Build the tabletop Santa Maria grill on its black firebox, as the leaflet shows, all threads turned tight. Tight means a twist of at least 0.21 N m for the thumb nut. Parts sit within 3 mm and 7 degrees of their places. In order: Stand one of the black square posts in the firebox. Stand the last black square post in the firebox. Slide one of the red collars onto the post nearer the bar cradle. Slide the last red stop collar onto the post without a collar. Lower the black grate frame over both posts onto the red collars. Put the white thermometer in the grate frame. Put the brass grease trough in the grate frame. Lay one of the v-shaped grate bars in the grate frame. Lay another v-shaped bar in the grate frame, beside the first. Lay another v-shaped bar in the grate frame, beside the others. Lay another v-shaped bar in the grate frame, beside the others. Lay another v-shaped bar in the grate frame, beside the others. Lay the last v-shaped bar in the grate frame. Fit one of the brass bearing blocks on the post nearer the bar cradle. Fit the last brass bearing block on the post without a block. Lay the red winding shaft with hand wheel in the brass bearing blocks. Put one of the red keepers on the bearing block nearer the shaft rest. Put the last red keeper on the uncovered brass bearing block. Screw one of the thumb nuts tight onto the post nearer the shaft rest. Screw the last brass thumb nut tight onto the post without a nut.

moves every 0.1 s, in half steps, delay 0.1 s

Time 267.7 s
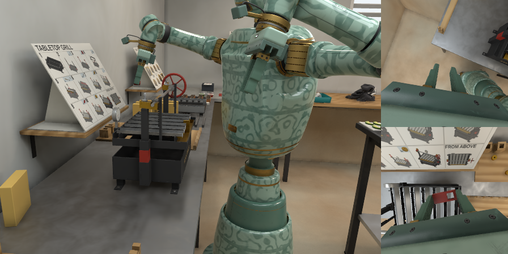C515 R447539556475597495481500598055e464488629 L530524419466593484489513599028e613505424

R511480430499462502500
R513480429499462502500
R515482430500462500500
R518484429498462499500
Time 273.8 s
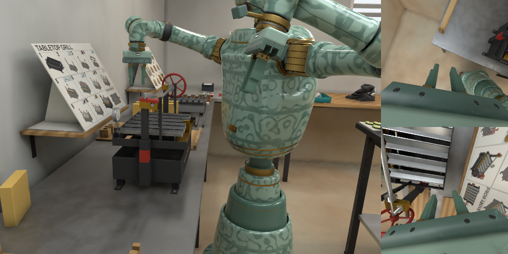C515 R445545573500600499405499469038e469489643 L530524419466593485489513599028e613505424

R476550603512486503500
R477552602510486502500
R477552602510486502500
R476554603511486505500
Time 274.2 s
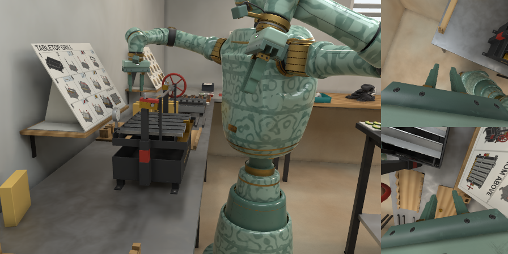C515 R440556594498600505409500459038e476496656 L530524419466593485489513599028e613505424

R475552601511486505500
R476554599509486504500
R474554598509486504500
R473556600510486507500
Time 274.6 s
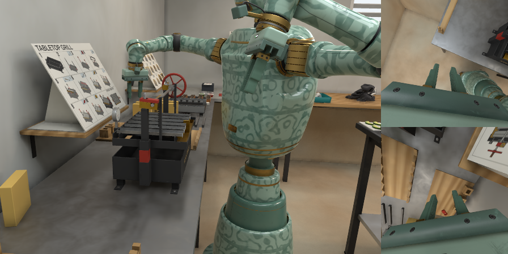C515 R434567615494599510413500450038e483502665 L530524419466593484489513599028e613505424

R473556600510486507500
R473554600508486506500
R472554597508486506500
R472554597508488506500
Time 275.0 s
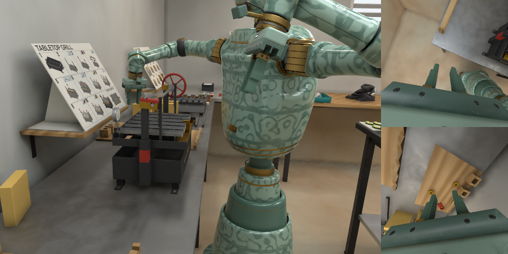C515 R429579635489598515419500441038e490508671 L530524419466593484489513599028e613505424

R473556595506488505500
R473556595506490505500
R473556595505492504500
R474556594503494504500
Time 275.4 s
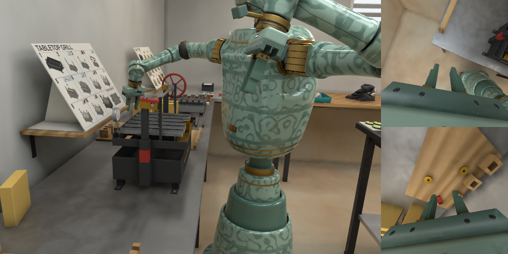C515 R423591656485597518424500435038e492510672 L530524419466593484489513599028e613505424

R473556591
R474552583
R478540565501500503500
R485526546
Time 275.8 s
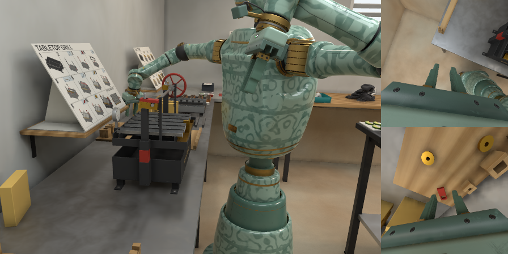C515 R418603674484597519426501433038e488512669 L530524419466593484489513599028e613505424

R493512525
hold
hold
hold
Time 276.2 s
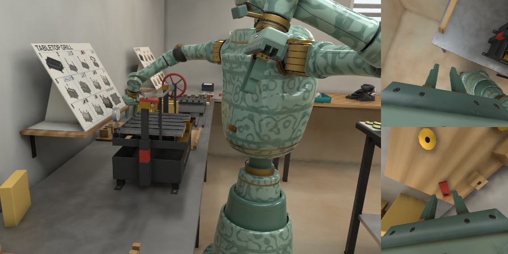C515 R417605679483597519426500433038e487513668 L530524419466593484489513599028e613505424

R500500500 E498500
E484498
E457495
E423491
E390487
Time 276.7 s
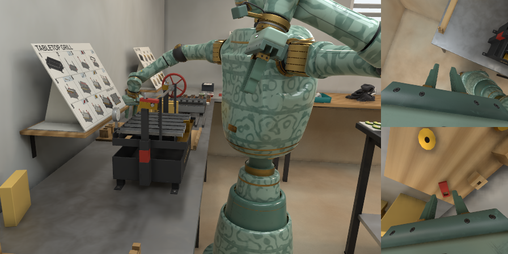C515 R417605679483597519426500433038e487513668 L530524419466593484489513599028e613505424

E366484
E354483
E354483
E369485
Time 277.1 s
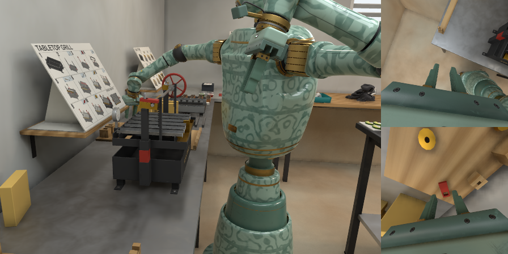C515 R417605679483597519426500433038e487513668 L530524419466593484489513599028e613505424

E394487
E430491
hold
hold
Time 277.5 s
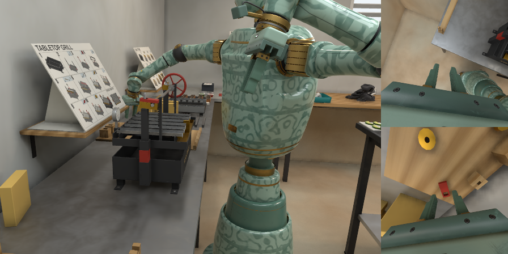C515 R417605679483597519426500433038e487513668 L530524419466593484489513599028e613505424

hold
hold
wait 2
R498498501
R493492508500498500500
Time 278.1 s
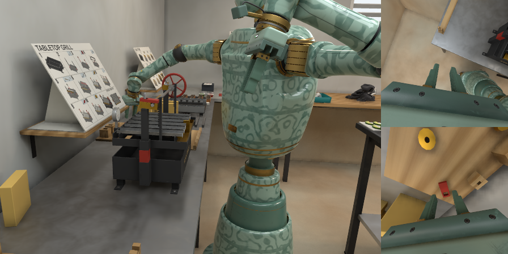C515 R417605679483597519426500433038e486513668 L530524419466593484489513599028e613505424

R487486516
R485496520501498502500
R487508516501498502500
R493510508
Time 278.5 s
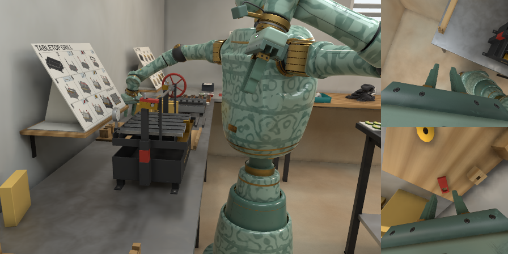C515 R414604682482597519427500432038e485514666 L530524419466593484489513599028e613505424

hold
hold
R500498500
hold
hold
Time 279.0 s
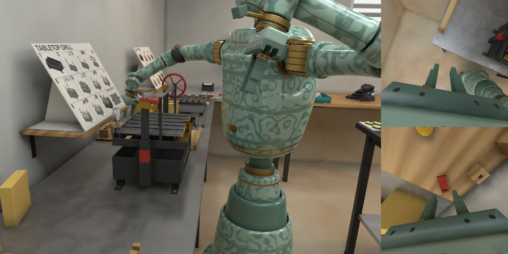C515 R413605682482596519427500432038e484514666 L530524419466593484489513599028e613505424

R498514501
R497530503499498498500
R495540504
R494540505
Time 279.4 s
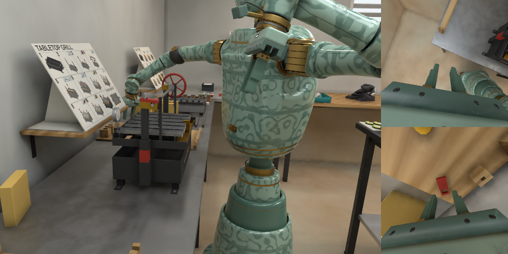C515 R413611683483597519427500431038e481517663 L530524419466593484489513599028e613505424

R495534507
R497524505
R498514501
R500504500
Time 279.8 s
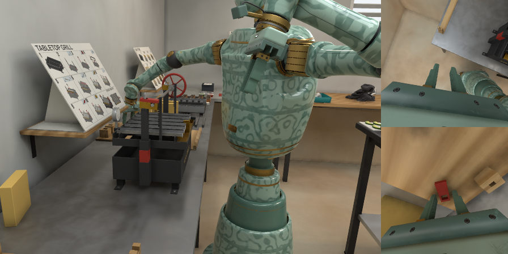C515 R412616684483597519427500431038e479522659 L530524419466593484489513599028e613505424

hold
R501498502500500500462
hold
R500500500
hold
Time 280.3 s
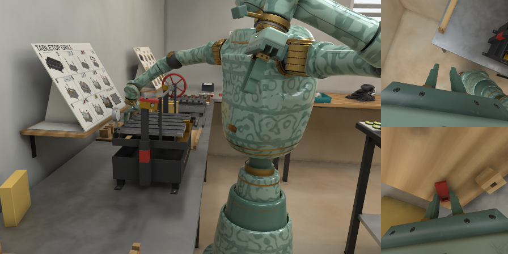C515 R412616684483597519427500431024e479522659 L530524419466593484489513599028e613505424

hold
hold
R502476499
R502452493500498500500
R510428477500494500500
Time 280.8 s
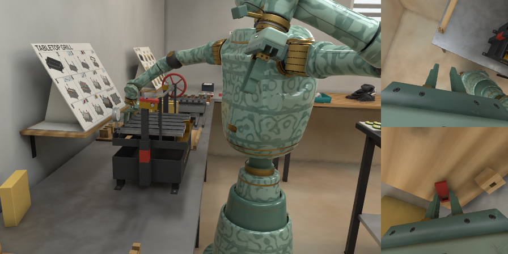C515 R412613683483597519427500431023e481518662 L529524419466593484489513599028e613505424

R519418459502488499500
R524414447500486500500
R527416437499484498500
R529422431499484498500
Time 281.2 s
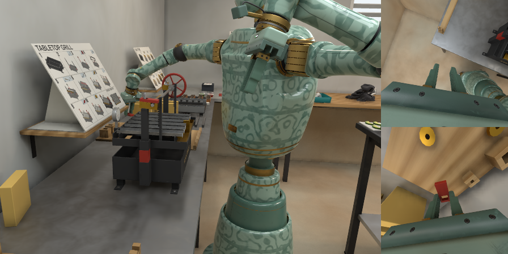C515 R415596674480597517434500425023e492511672 L530524419466593484489513599028e613505424

R528428426500484497500
R531438421500484497500
R534446414499484498500
R537454409500484500500
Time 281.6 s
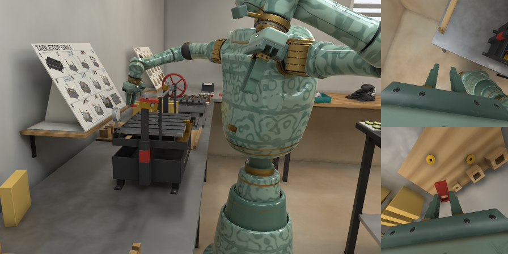C515 R421582658479597515443500418023e498511676 L530524419466593484489513599028e613505424

R539460407500484500500
R535464410499486498500
R530468419499486498500
R524476437499488498500
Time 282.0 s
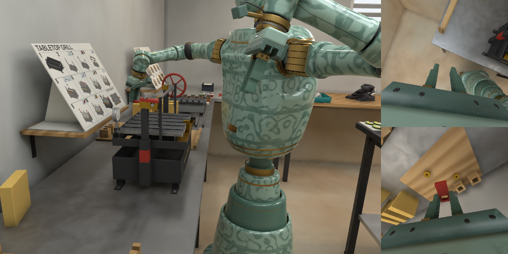C515 R429573640477596513452500412023e497510676 L530524419466593484489513599028e613505424

R517486458
R511492478499496498500
hold
hold
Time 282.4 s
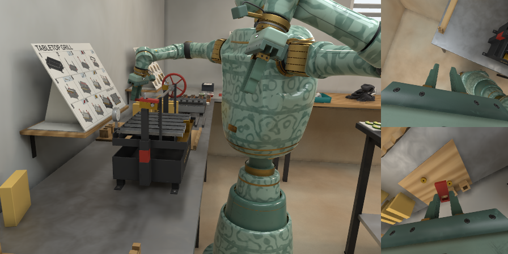C515 R432571632477597511457500410023e496509675 L530524419466593484489513599028e613505424

R500500500
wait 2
B497502500
B489507499
B479513498
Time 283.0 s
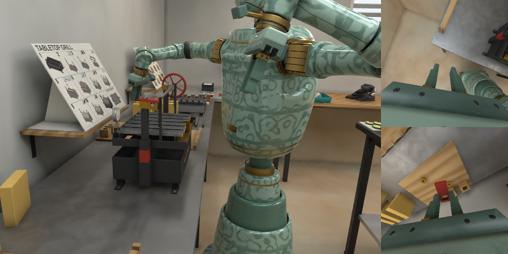C515 R432571632477597511457500410023e498509675 L530524419466593484489513599028e615505424

B474517497
B476516498
B484510499
hold
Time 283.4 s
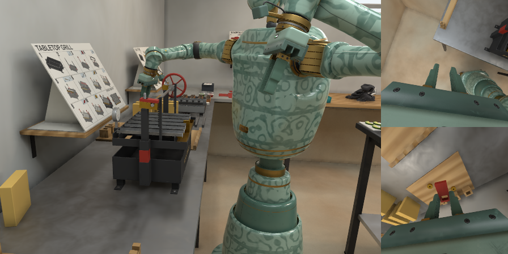C515 R446570631476597511456500410023e510509674 L543524417465593485490513599028e626505422

hold
hold
hold
hold
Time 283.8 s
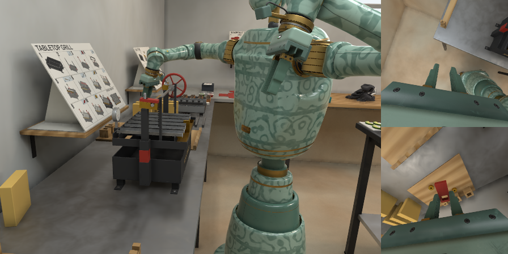C515 R445571631477597511456500410023e510509674 L542524418466593485490513599028e626505422

hold
hold
hold
hold
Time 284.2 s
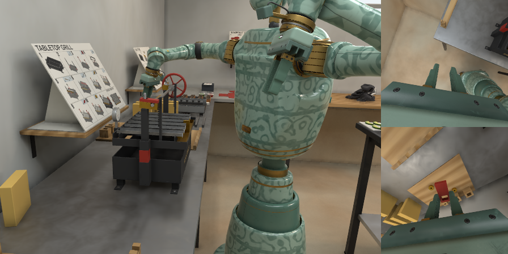C515 R445571631477597511456500410023e510509674 L542524418466593485490513599028e626505422

R504474492500496500500
R506450482500490500500
R511424473500486500500
R516410466500482500500
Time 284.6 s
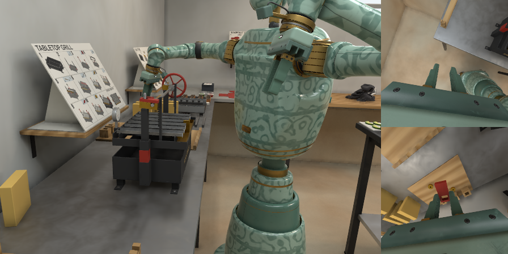C515 R446564629476597510460500408023e510508674 L542524418466593485490513599028e626505422

R517404460500482500500
R516406459502482499500
R517408455502482499500
R521410450499484498500
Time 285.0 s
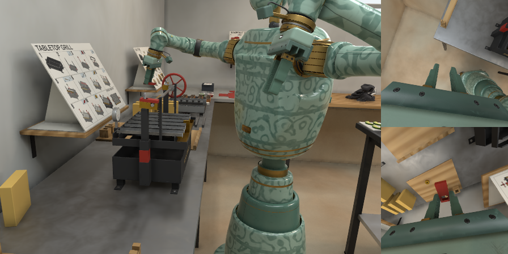C515 R449544621475596507473500404023e506505671 L542524417466593485490513599028e626505422

R523414443499486498500
R525420436500488500500
R529434425500488500500e463452461
R533450417500488500500
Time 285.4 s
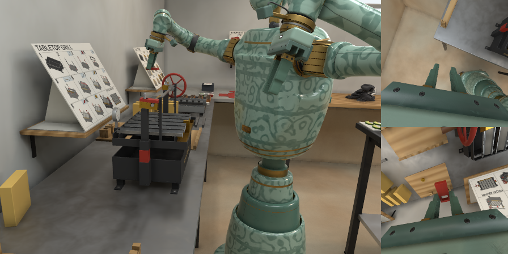C515 R454527608474596504482500402023e499496664 L542524418466593485490513599028e626505422

R536476411500488500500
R538500407500490500500
R533522414499494498500
R529534425
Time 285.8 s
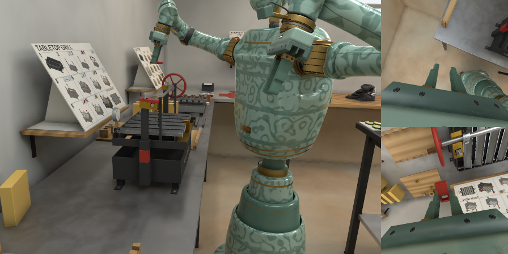C515 R461524590474596503490501401023e490490654 L542524417466593485490513599028e626505422

R523534445
R517526463
R509514482
hold
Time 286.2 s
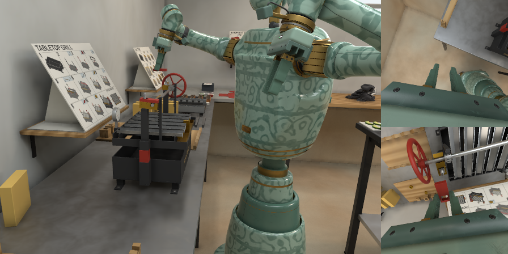C515 R466530579474597503490500400023e486491648 L542524417466593485490513599028e626505422

hold
hold
hold
R524502498
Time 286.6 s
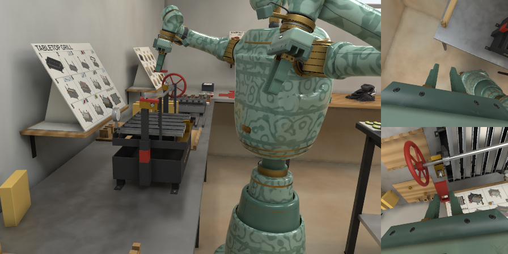C515 R466530579474597502490500400023e486491648 L542524417466593485490513599028e626505422

R546508496
R549524494
R537538495500500497500
R522546498
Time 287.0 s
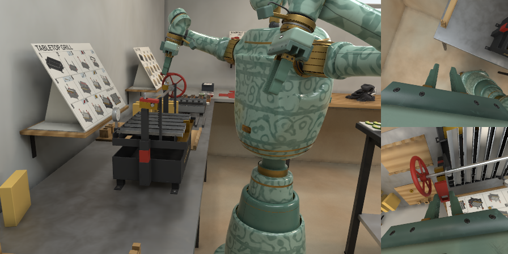C515 R474535578474597503490500400023e485493647 L542524417466593485490513599028e626505422

R508544501
R500532503
R495518504
R497512503
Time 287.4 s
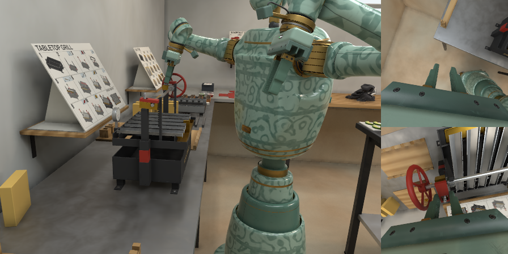C515 R475542578475597502490500400023e485496648 L542524417466593485490513599028e626505422

R500510500
R501508502
hold
R501506502
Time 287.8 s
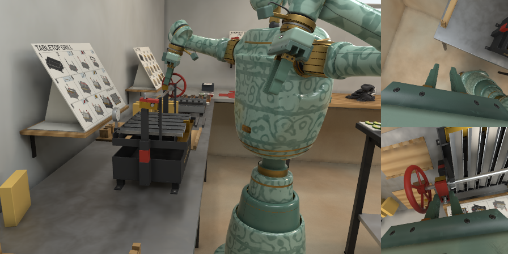C515 R475543578474597502490500400023e485497649 L542524417466593485490513599028e626505422

hold
hold
R501502502502500499510
R501500502
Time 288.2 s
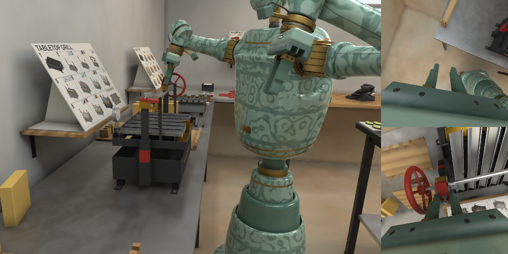C515 R475543578474597503490500400025e485497648 L542524417466593485490513599028e626505422

R501500502499500498500
hold
hold
hold
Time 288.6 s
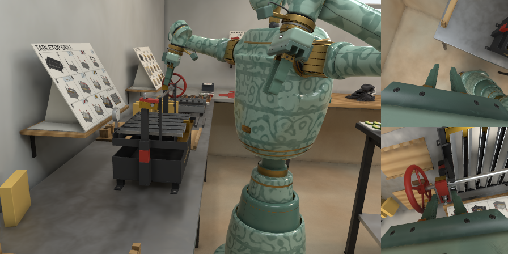C515 R475543579475597502490500400033e485497649 L542524417466593485490513599028e626505422

hold
hold
R502472499
R498444501
R479428509500506497500
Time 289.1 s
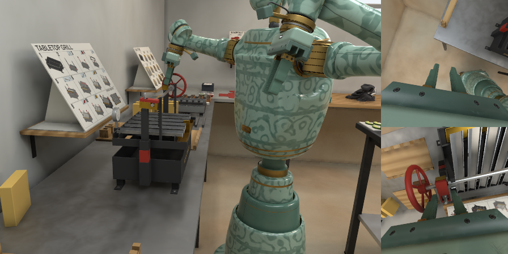C515 R475539578475597502490500400033e486494648 L542524417466593485490513599028e626505422

R458430518501512494500
R440462541499516493500
R432504563499518493510
R435540576499520493500
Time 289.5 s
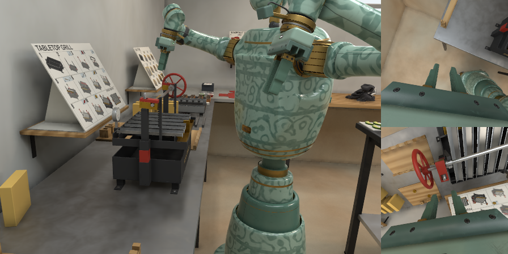C515 R465529584479598504482500402036e489492652 L542524417466593485490513599028e626505422

R442558578499520493500
R449568577498520494500
R453570575498518494500
R451570576498518494500
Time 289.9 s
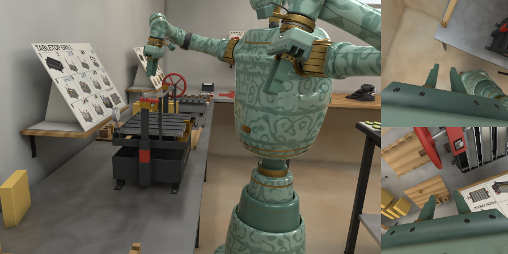C515 R454541600486599504468500405043e495500661 L542524417466593485490513599028e626505422

R451570576498520494500
R454574576497520493500
R457576574497520493500
R458578573498520494500
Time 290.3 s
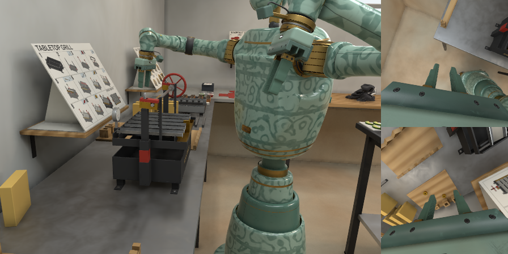C515 R444556616493600504455500411043e498506665 L542524417466593485490513599028e626505422

R462578570498518494500
R463582569496518495500
R463584566496518495500
R466584566497514497500
